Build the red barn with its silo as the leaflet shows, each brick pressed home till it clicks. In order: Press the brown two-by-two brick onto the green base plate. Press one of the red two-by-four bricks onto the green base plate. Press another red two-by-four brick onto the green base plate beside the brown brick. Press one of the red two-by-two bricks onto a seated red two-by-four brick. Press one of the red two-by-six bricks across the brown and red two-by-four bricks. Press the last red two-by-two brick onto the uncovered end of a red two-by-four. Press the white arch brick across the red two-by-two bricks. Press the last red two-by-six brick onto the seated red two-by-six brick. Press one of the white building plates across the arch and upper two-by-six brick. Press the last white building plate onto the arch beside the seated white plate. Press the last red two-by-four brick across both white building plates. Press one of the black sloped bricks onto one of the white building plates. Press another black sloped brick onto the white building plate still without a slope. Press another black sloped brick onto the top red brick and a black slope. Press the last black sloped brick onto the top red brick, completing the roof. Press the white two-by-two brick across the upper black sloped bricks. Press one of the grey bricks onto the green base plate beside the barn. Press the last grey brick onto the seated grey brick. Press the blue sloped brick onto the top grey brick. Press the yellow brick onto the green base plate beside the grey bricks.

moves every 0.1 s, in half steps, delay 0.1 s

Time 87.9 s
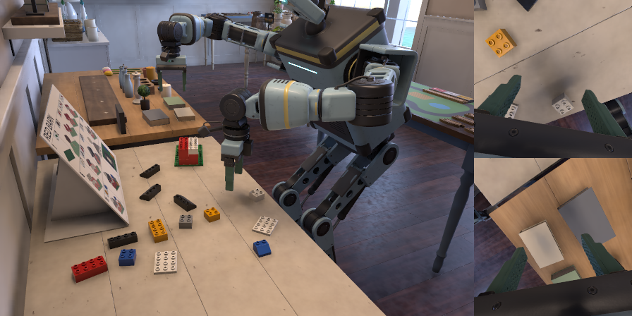C526 R438600600500600500401500488077e476547668 L501625467499600500526500596087e575560447

L563514409500516500500e571506480
L560514411500514500500
L548510428500512500500
L535508447500508500500
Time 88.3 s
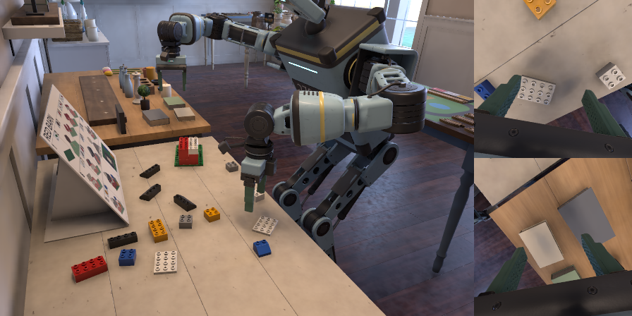C526 R438600600500600500401500488077e476547668 L515627447500600500537500593087e590562443

L519504470499504499500
hold
hold
L499500501500500500500
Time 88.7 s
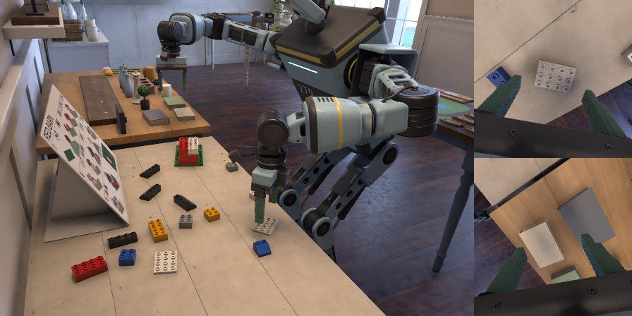C526 R438600600500600500401500488077e476547668 L519628440500600500540500591087e595562442

L500504500
L501520501
L503538503
L501546504
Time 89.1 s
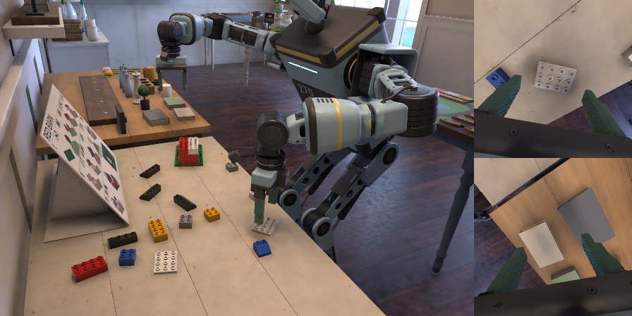C526 R438600600500600500401500488077e476547668 L520630440500600500540500591087e595563442

L500544503
L500534500
L500522500
L500510500
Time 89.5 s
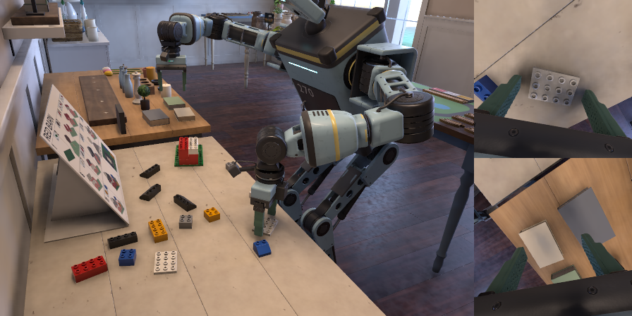C526 R438600600500600500401500488077e476547668 L520639441500600500540500591087e594566442

hold
hold
L500500500500500500460
L500500500500500500460
